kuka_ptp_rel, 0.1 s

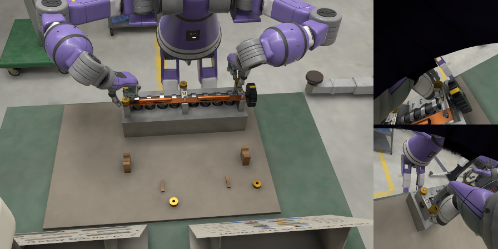R joints 135 61 -106 93 136 -94 -94, 423 -252 157, 0 0 -100, -60 80 0, 28, tips 15 26 124, 24 69 126, 7 68 125, -10 40 60. L joints 124 40 -90 106 134 -104 -104, 356 122 155, -1 0 -100, 100 7 -1, 21, tips 15 -29 124, 24 -66 126, 6 -65 126, -10 -40 63. Torso joints 430. Base. Camera 1261 -134 1001, -65 6 -76, 8 100 1

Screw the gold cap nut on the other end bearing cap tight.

R: PTP_REL {A1 -0.94, A2 -3.16, A3 0.84, A4 -1.45, A5 -1.95, A6 -5.55, A7 -8.91}
R: GRIP(28.0)
R: SET_ring({ring_x 0.0, ring_y 0.0, ring_z 1.3})
L: PTP_REL {A1 0.06, A2 3.68, A3 0.18, A4 2.00, A5 -0.13, A6 5.73, A7 8.38}
L: GRIP(25.2)
L: SET_index({index_x 0.1, index_y -1.7, index_z 0.2})
L: SET_middle({middle_x 0.0, middle_y -1.3, middle_z 0.1})
